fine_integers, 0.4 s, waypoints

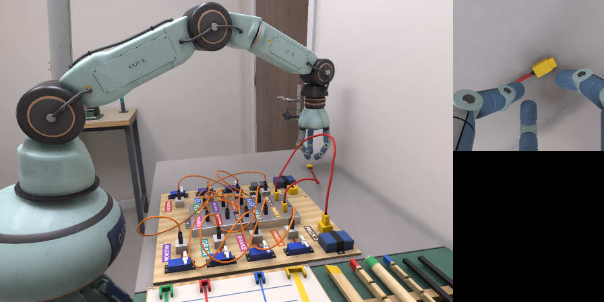R 627 158 55, 1 2 -100, 97 23 2, 28, tips 0 -13 146, 34 20 147, -12 7 147. Base. Camera 227 -670 367, 15 94 -31, 99 -17 -4
62676,15779,5538,-19461,-24581,-394,2844,0,-1340,14639,3376,1959,14664,-1233,712,14669,0,0,0

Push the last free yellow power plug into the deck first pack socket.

62576,15915,3432,-19461,-24582,-392,2867,0,-1331,14640,3386,1923,14664,-1200,707,14667,28,-44,0
